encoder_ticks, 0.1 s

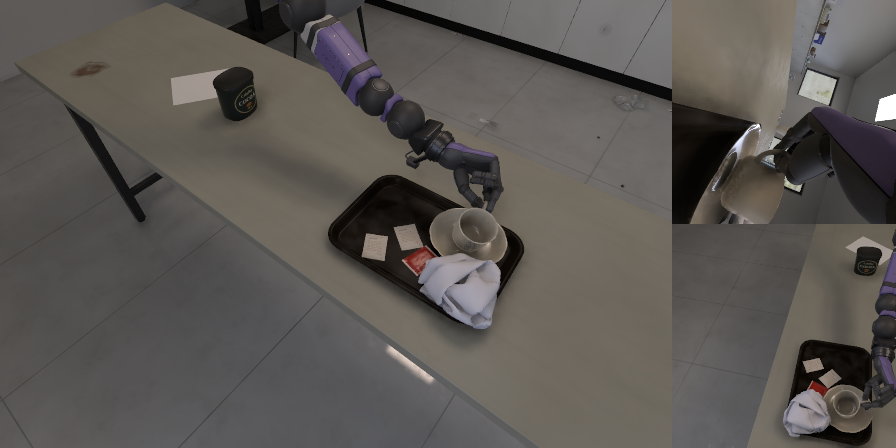R joints 9 28 46 -9 0 -76, 721 -90 869, 72 -57 -39, 63 77 5, 0, tips 17 45 120, 24 51 120, 6 48 121, -8 29 64, -17 31 57. Torso joints 354. Base. Camera 840 -666 1449, -42 48 -77, 76 65 -1
2148,2364,2571,1947,2043,1181,0,17,45,120,24,51,120,6,48,121,-8,29,64,-17,31,57,354,0,0,2048

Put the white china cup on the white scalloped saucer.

2144,2376,2537,1954,2064,1167,0,18,64,110,20,40,115,5,40,117,-8,29,63,-16,31,58,354,0,0,2048
